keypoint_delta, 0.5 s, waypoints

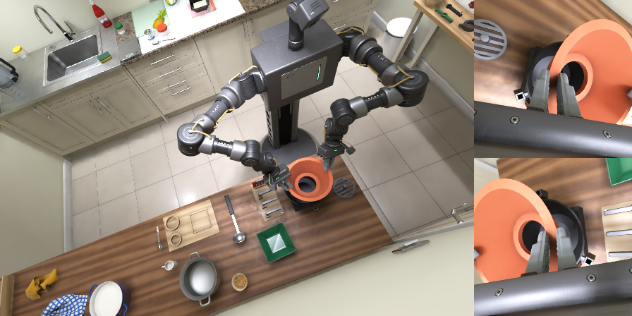R 39 1079 340, 48 83 -28, -86 37 -36, 12. L 220 1076 418, -12 84 -52, -86 -35 -36, 12. Base. Camera 1348, -16 89 42, 98 18 0

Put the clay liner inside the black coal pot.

R489507510488506496508498504 L490506510510504504490496496 B500500501
